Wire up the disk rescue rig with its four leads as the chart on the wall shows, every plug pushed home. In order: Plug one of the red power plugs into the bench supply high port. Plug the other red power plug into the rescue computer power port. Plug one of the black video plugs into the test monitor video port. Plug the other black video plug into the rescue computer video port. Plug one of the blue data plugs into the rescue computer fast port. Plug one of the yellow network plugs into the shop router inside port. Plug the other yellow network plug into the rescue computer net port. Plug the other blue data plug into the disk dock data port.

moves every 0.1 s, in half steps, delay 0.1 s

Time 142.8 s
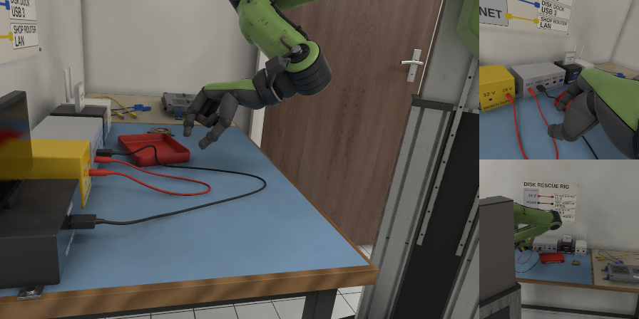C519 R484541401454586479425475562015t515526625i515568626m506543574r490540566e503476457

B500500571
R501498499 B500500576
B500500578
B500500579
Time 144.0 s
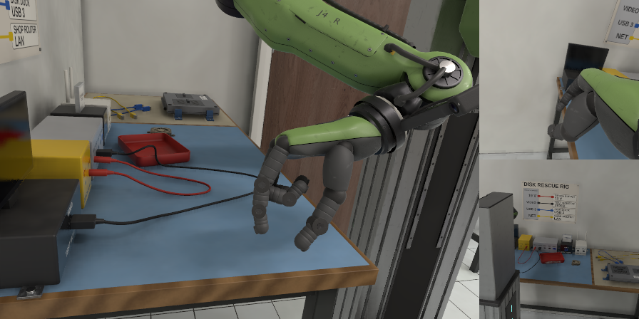C519 R516541326474586456403475508015t515526625i515568626m506543574r490540566e499477383

B500500513
R499500502 B498500504
B493500500
B486500499
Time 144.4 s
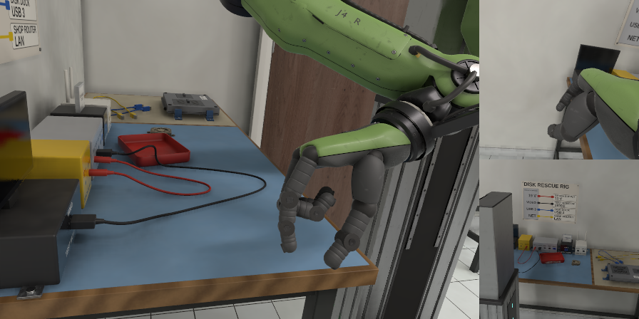C519 R520541321476586455403475503015t515526625i515568626m506543574r490540566e501476378

B479500499
B472500499
B465500499
B459500500
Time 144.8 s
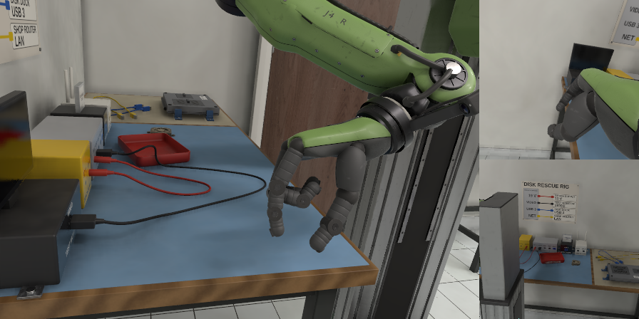C519 R518541329476586455403475503015t515526625i515568626m506543574r490540566e498476386

B453500500
B448500500
B443500500
B439500500
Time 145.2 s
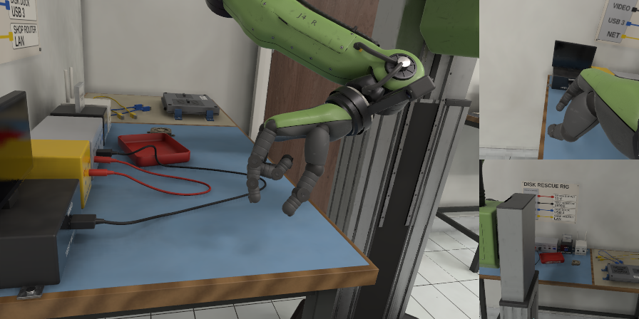C519 R512541348476586455403475503015t515526625i515568626m506543574r490540566e493476404

B435500500
B432500501
B429500501
B427500500
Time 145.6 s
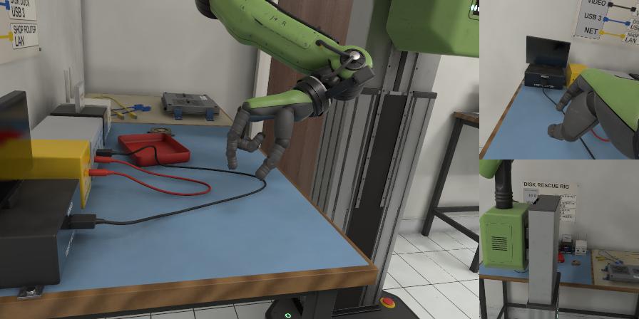C519 R504541378476586455403475503015t515526625i515568626m506543574r490540566e484476438

B426500500
B426500500
B426500500
B426500500
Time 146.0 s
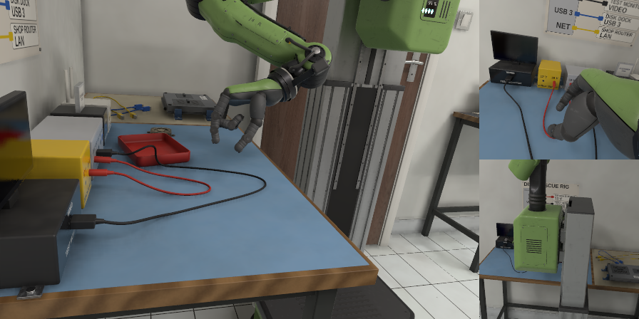C519 R496541408476586455403475503015t515526625i515568626m506543574r490540566e476476468

B428500500
B430500500
B433500500
B437500501
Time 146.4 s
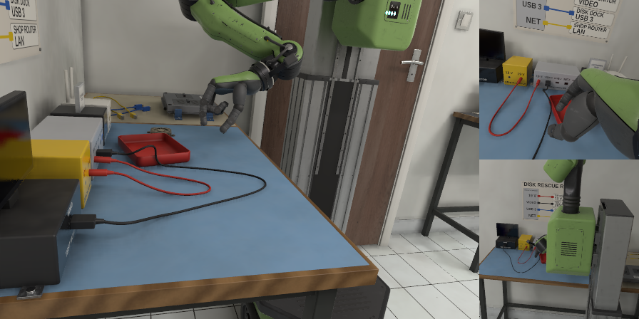C519 R489541434476586455403475503015t515526625i515568626m506543574r490540566e470476490

B441500501
B445500500
B451500500
B457500500
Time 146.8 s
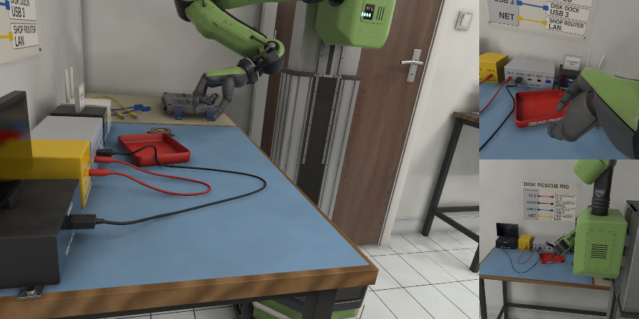C519 R482541458476586455403475503015t515526625i515568626m506543574r490540566e463476515

B463500500
B469500500
B476500500
B482500500
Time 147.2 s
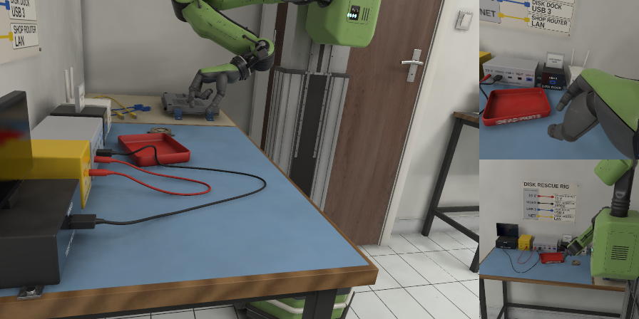C519 R478541474476586455403475503015t515526625i515568626m506543574r490540566e458476530

B489500500
B496500498
B500500488
B501500472
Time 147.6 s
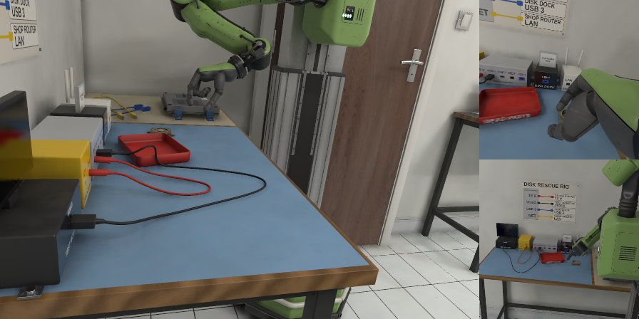C519 R476541480476586455403475504015t515526625i515568626m506543574r490540566e457476537

R499500502 B500500454
B500500441
B500500433
R501500502 B500500432
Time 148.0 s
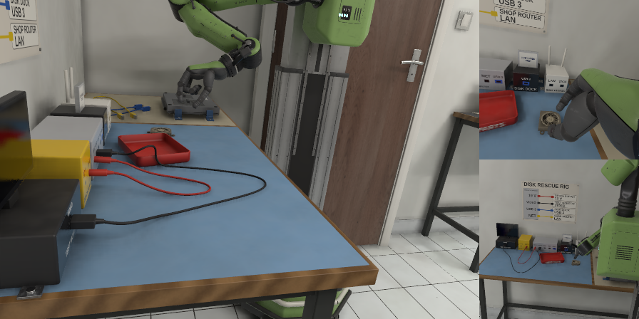C519 R466541492471586458404475515015t515526625i515568626m506543574r490540566e454476550

B500500435
B500500444
B500500458
R501498497 B500500475
